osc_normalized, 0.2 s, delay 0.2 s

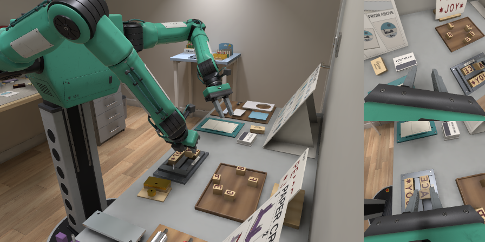R 483 128 67, -15 61 -78, 98 22 -1, 27. L 491 363 124, 60 -22 -77, -35 -94 0, 38. Base. Camera 1024 -542 562, -59 69 -41, 77 64 -3

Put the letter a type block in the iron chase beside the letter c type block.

[0.006, 0.023, -0.013, 0.012, 0.000, -0.012, 1.00, 0.000, 0.000, 0.000, 0.000, 0.000, 0.000, 0.31, 0.000, 0.000, 0.000]
